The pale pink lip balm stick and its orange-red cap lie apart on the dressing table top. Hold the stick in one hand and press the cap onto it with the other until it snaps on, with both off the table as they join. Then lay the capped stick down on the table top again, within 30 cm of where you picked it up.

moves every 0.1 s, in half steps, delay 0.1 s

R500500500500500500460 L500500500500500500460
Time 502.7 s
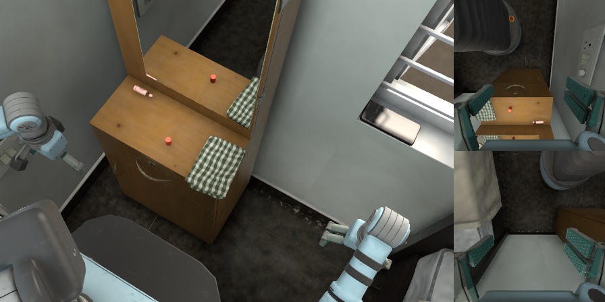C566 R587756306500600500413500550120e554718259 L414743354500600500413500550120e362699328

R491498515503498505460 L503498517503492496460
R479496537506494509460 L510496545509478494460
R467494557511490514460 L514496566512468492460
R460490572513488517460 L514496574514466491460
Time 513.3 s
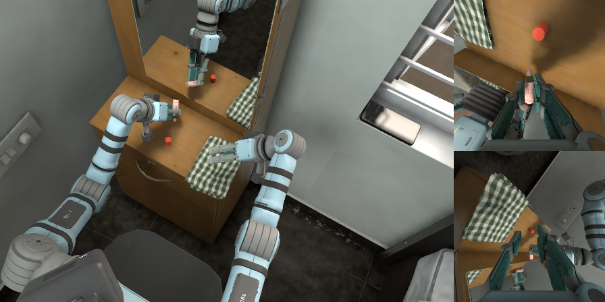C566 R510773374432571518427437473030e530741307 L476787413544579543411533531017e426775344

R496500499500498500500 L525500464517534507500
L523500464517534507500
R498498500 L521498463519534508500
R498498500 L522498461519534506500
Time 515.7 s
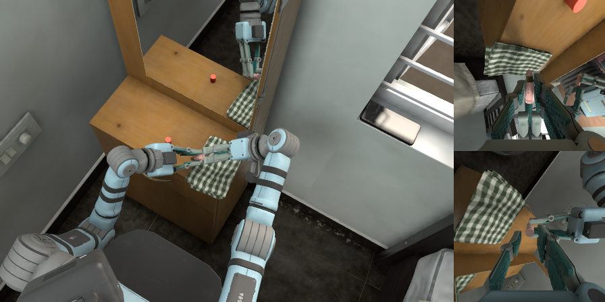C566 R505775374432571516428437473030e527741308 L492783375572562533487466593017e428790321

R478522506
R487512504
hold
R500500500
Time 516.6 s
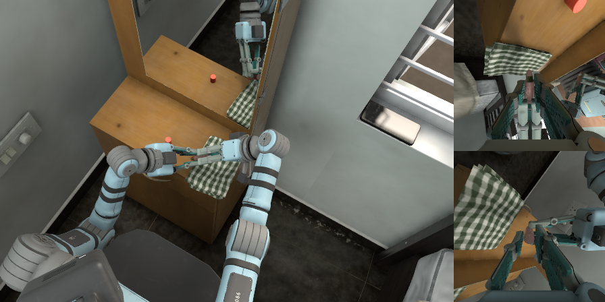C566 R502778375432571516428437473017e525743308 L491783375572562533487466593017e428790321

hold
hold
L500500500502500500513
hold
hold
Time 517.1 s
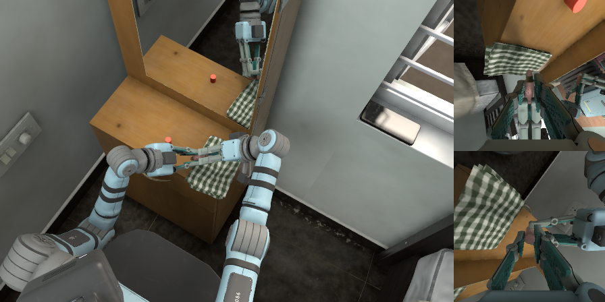C566 R502778375432571516428437473017e525743308 L491783375572562533487466593021e428790321

hold
L493492497
L477478491498500498500
L460474498495500503500
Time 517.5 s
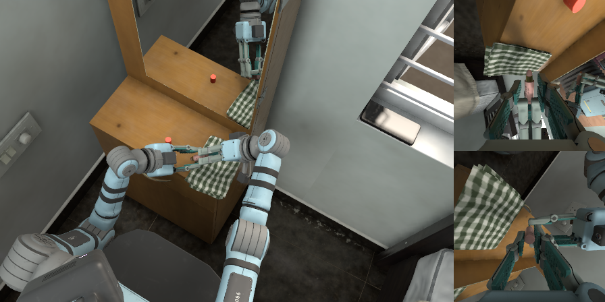C566 R502778375432571516428437473017e525743308 L491782375572562533487465593030e428790321

L446484518487500514500
R501502504507500503500 L441496542477498522500
R504508513520500510500 L439504562471496525500
R508514520532502514500 L436502569469494524500
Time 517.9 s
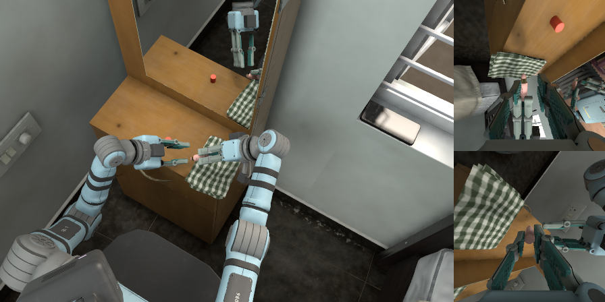C566 R502778375431570519429437470017e525746307 L480779380565572526489475596030e417782337

R511514518536502515500 L432496568469490523500
R511512514536504513500 L431496560472488519500
R514510513536504513500 L436506549473488513500
R515508509537506511500 L453524532482490509500
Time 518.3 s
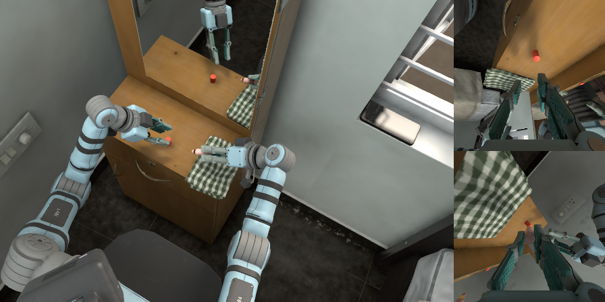C566 R504781379425556536434439456017e527757302 L466779393552584512486495599030e412770349

R517508505537506509500 L477544514
R520506500539508510500 L493544503
R521504496539508508500
R522502490538510505500
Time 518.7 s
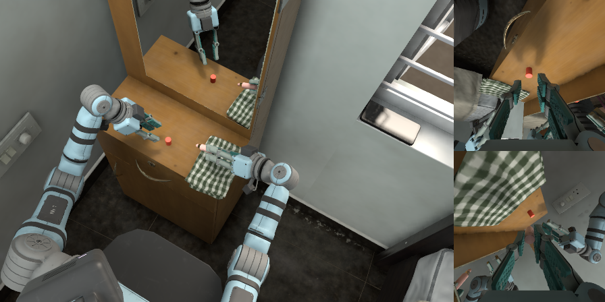C566 R507782380424542550435447445017e527765297 L461786396550586508483500598030e410771348

R523502486536510503500 L500500498
R524502482536512503500
R525498478536512501500
R526496472536514501500
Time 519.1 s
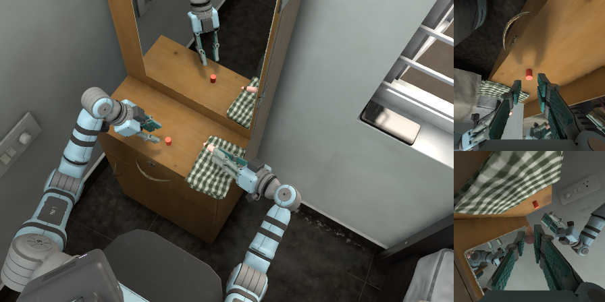C566 R512782378428525564432462438017e527776287 L461787396549586509482500598030e410771348

R525494468537514499500
R522492461537514499500
R521490457535514497500
R520486451535516497500
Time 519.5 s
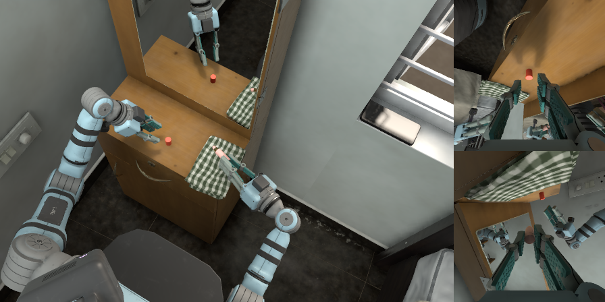C566 R517781371435508576425479438017e526785275 L462787396550586509482500598030e410771348

R519484447536518495500
R518480440536518495500
R515478436534518494500
R510476437529516496500
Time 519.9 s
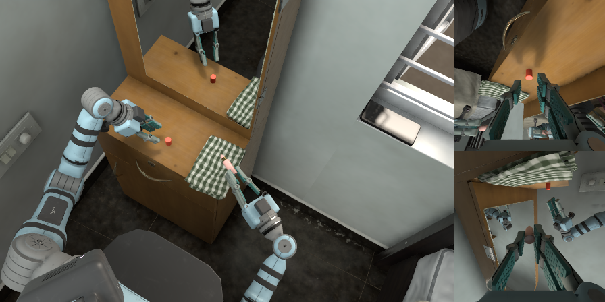C566 R522777358447490584416499446017e522794256 L462787396550586509482500598030e410771348

R507478442525514497500
R504482460519508498500
R501492482
R499498496504500501500
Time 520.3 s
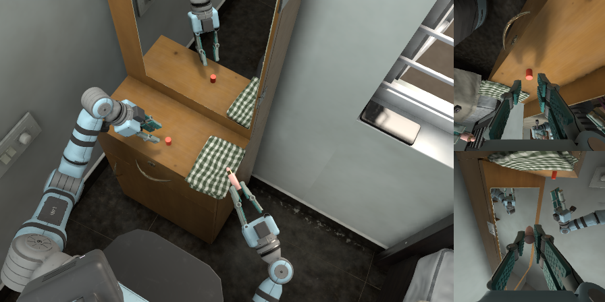C566 R523773348453479586412509454017e521796247 L462786396550586509482500598030e410771348

hold
hold
R500498500 L516520503
L529540506
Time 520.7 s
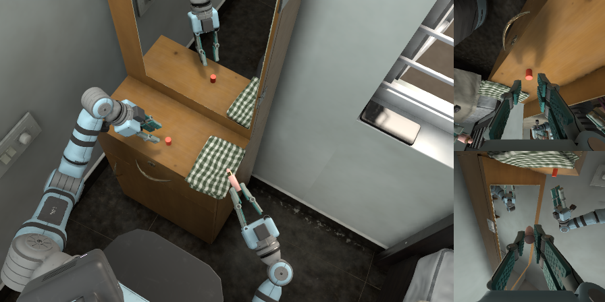C566 R523774348453478586412509454017e520796247 L462787396549586509482500598030e410771348

L535550507
L529546506500500500500
L522540502
L516530501
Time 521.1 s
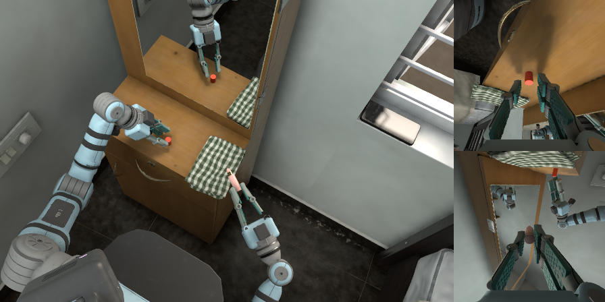C566 R523773348454478586412509454017e520796247 L468795398550586508483500598030e416774345

L510516500
R500500500
L500500500
hold
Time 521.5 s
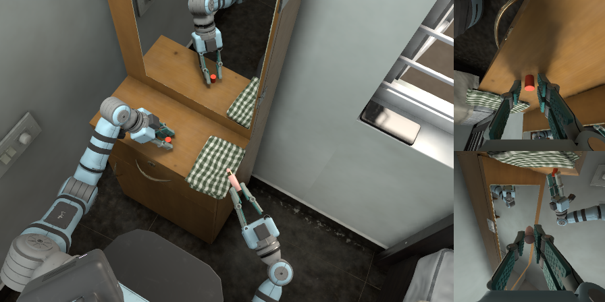C566 R523773348453478586412509454017e521796247 L470800398550586509483500598030e418776344

L498500500500500500470
hold
L500500500
hold
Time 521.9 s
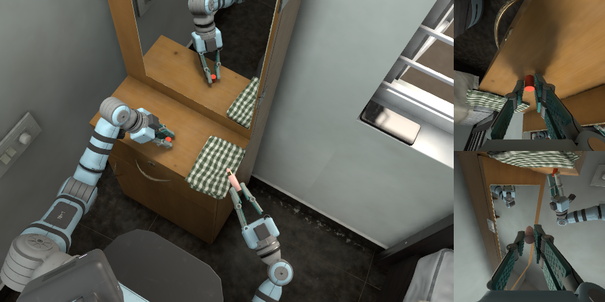C566 R523773348453478586412509454017e521796247 L470800398550586509483500598017e418776344

hold
hold
L496476501
L492452498498500500500
R498500502500502498500 L493438493493500497500
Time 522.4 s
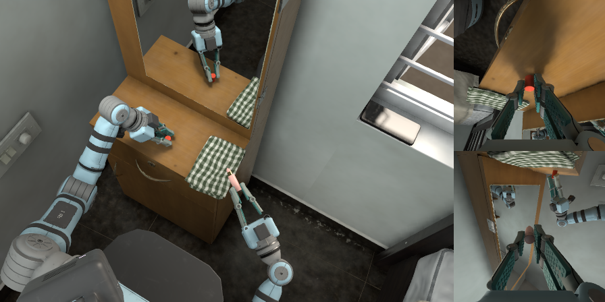C566 R523773348453478586412509454017e521796247 L469797398550586509482500598017e418775344

L502438488485500491500
L518454483476500487500
R500502500 L532470480467500481500
R500502502 L543482478465500481500
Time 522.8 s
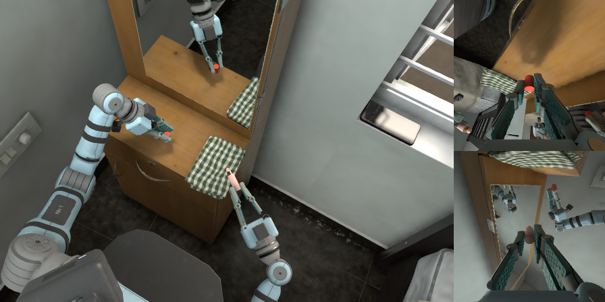C566 R522773348454478586411510455017e520796247 L471786395555583499482513598017e417770349

R498500502 L543486478465498481500
L541486479467498481500
R498500500502502500500 L541486479467498481500
L541484479467498481500
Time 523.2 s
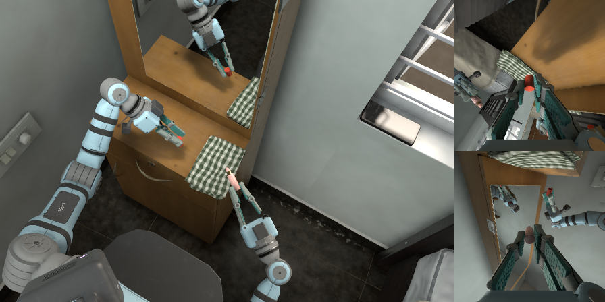C566 R522774348454478586411510455017e519796247 L480783391565573479485539591017e422766351

R498502502 L541484479465498483500
L538482481465498483500
R498502502500500498500 L538480481465498483500
L536476481466496485500
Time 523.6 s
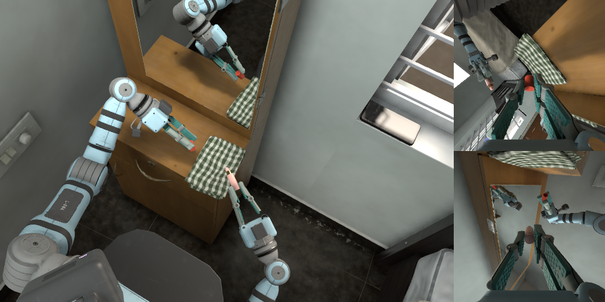C566 R522774349455477586411510456017e518796247 L488780386573557464490562578017e426764353

L536476481466498485500
R498500500500502500500 L536474483466498485500
R498500502 L536474485464498485500
R498500502 L534472484464498487500
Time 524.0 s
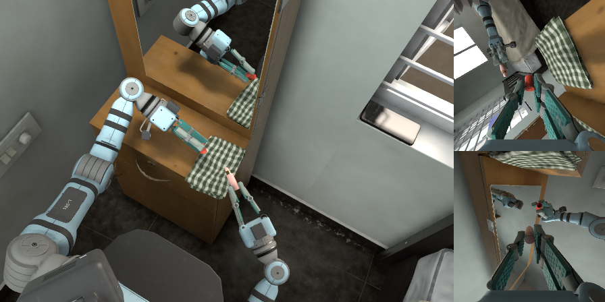C566 R521774349455478587410511457017e518796247 L496775383579539453496580560017e430761354

L534470484464498487500
R498500500 L534472482464496487500
R498500500502502500500 L535474478465496489500
R498500502 L530486469475498491500
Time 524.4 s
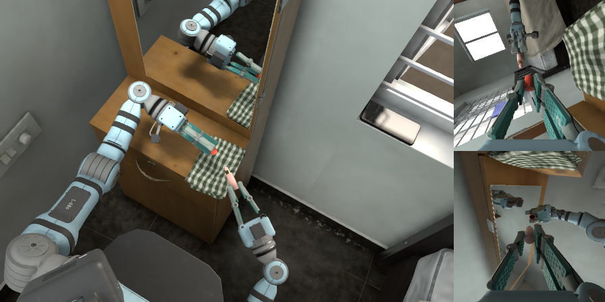C566 R521774349456477587410511457017e517796247 L503769379582518447503593537017e434759354

L525498464489500496500
R498500500500500498500 L513502474496500497500
L504502489
hold
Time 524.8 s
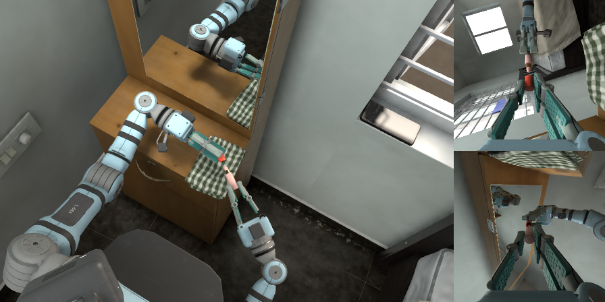C566 R521774349456477587410512458017e517796248 L507768373583512446505596529017e435765349

L500500500
L500500498
L504500489
L508502481
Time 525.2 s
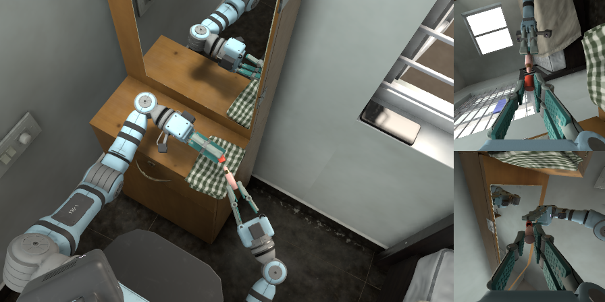C566 R521774349456477587410512458017e517796248 L507768373583512446506596529017e435765349

L510504480500502500500
L510504482
L507504483
L507504485
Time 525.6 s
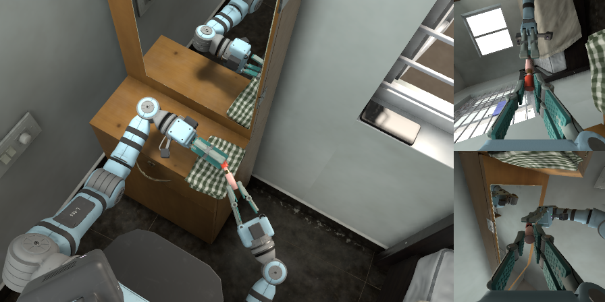C566 R521774349456477587410512458017e517796248 L509769369583512445506595529017e436768347

R500500500 L507504485
L507504487
L503502493
hold
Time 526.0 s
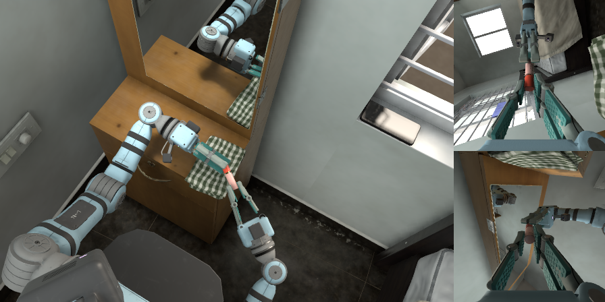C566 R521774349456477587410512458017e517796248 L510770366583512445506596529017e437771344

hold
L503500493
L507502487
L509504483
L510506480
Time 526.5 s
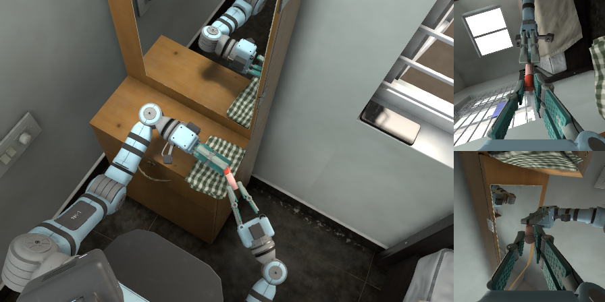C566 R521775349456477587410512458017e517796247 L511770365583512446505595529017e437772343

L513506476
L513506476
L512504478
hold
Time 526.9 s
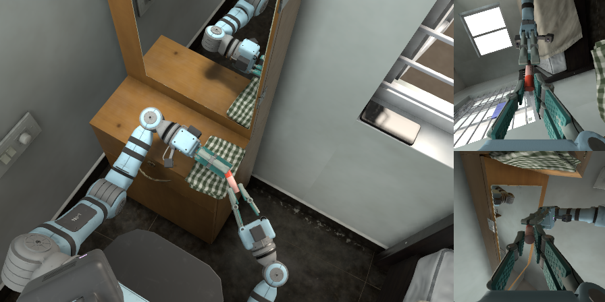C566 R521775348456477587410512458017e517796246 L512771363583512446505595530017e437774341

L509502487
hold
hold
L503500496
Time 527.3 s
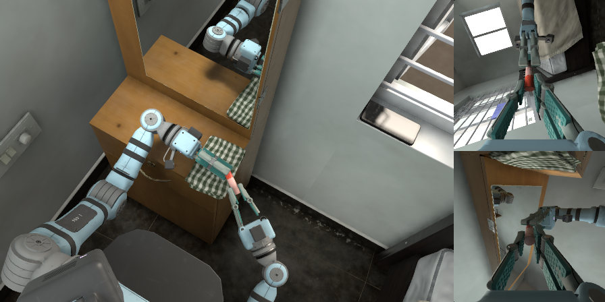C566 R521775348456477587410512458016e517796246 L512771362583512446505595529017e437774341

L500498502
L496496509
L496496511
hold
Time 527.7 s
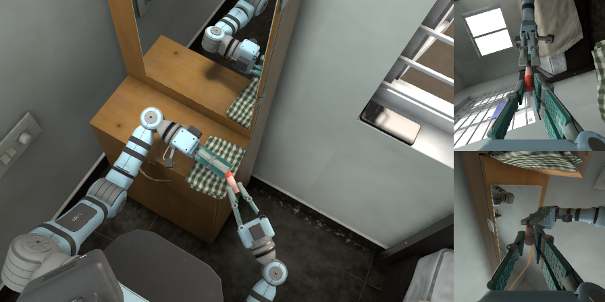C566 R521775349456477587410512458016e517796247 L512771364583512445506595529017e437773342

hold
L497498504
hold
L500500500
hold
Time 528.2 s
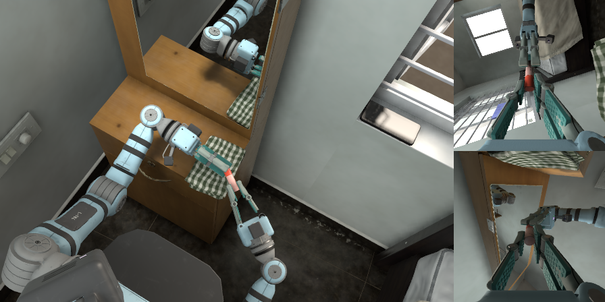C566 R521774350456477587410512458016e516796248 L511770364583512445506596529017e437772343

hold
hold
L500500500
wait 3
L500498500500500500513
hold
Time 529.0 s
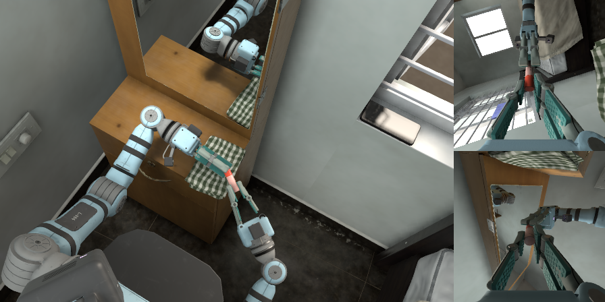C566 R521774349456477587410512458016e516796248 L512770364583512445506596529017e437773342

L500500500
hold
hold
R505504507493500503500 L503506505494492499500
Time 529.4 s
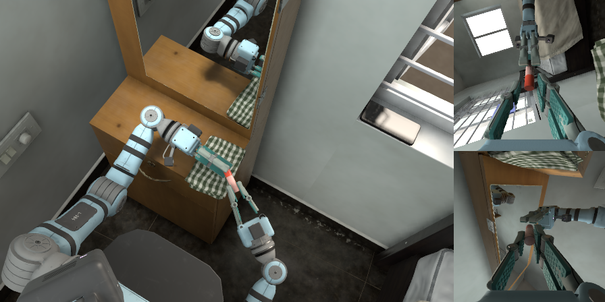C566 R521774349456477587410512458016e517796248 L512770364583512445506596529030e437772343

R509508516487502506500 L510514512486482499500
R514512523482504507500 L515520519482474500500
R517514526480504508500 L519522520479472502500
R520514524480504508500 L522520521479472502500
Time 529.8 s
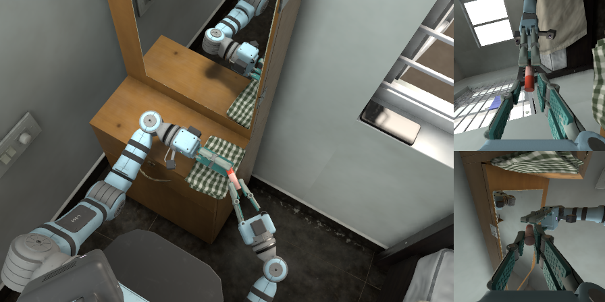C566 R522776352458482589409506458016e517796250 L513773366588508453503598522030e436776340

R520512522480506508500 L524520521481472504500
R522510523480508508500 L524518521482472507500
R522508523482508511500 L527516519482474507500
R524508523482508511500 L529514518484476509500
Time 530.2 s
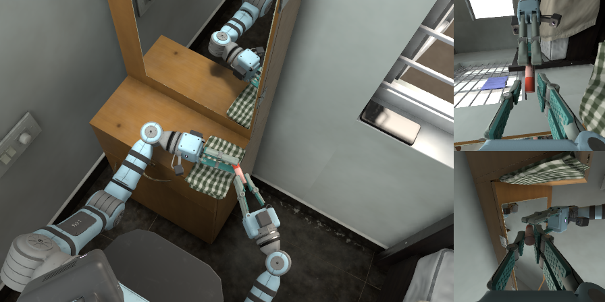C566 R527779357462492592408494461016e520795253 L518777371595505470497600508030e435780335

R526508521482510511500 L531512518486476509500
R526506521484512509500 L533510519488476512500
R527504519486512509500 L533508519488476512500
R529504520486512509500 L533506517489478514500
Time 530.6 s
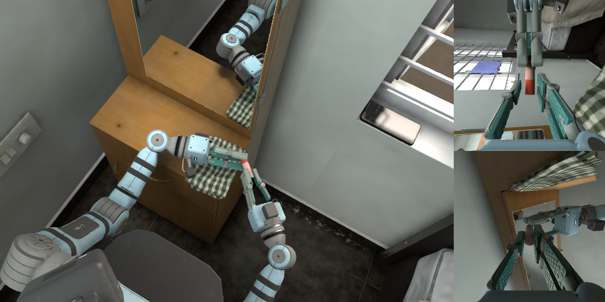C566 R533780363469502595407481470016e522794258 L526780375599511487489599495030e440782330

R531504518486514511500 L536506515491480515500
R533500519486516511500 L540504514493480515500
R531500518488516512500 L540502514495482515500
R531498516490514510500 L538498514497482518500
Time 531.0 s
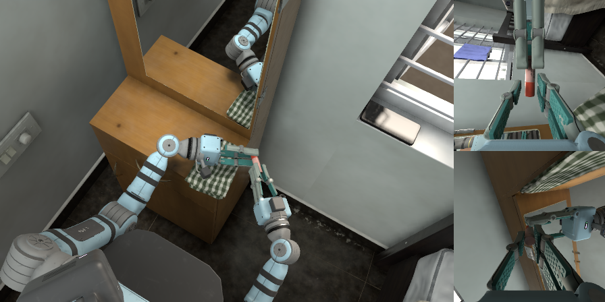C566 R538781366476508597406472479016e523793260 L532781378598519499481597488030e445781328

R533496517489516512500 L540496512499484518500
R526498511492512509500 L531496508499488514500
R511498504
R502500500500502500500 L502498500500496502500
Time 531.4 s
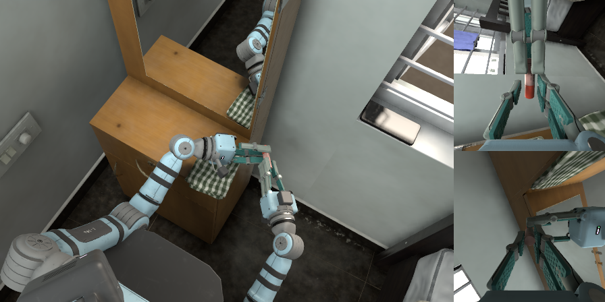C566 R545780369485513598407464491016e525791263 L540781380595530508472595484030e452777327

L500500500
hold
hold
hold
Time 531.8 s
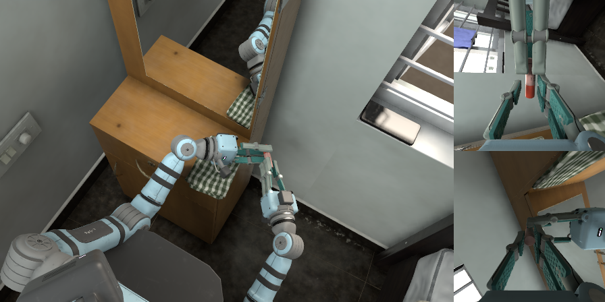C566 R545781369486514598407464491016e525791263 L540781380595530510472594483030e453777326

L500500500500500500470
hold
hold
hold
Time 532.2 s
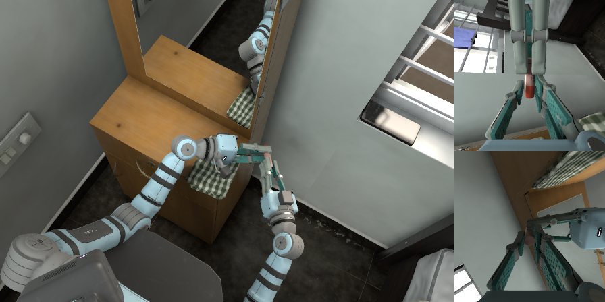C566 R545780369486513598407464491016e525791263 L540781380595531510471594483018e453777326

hold
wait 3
R498500500498500500520
hold
hold
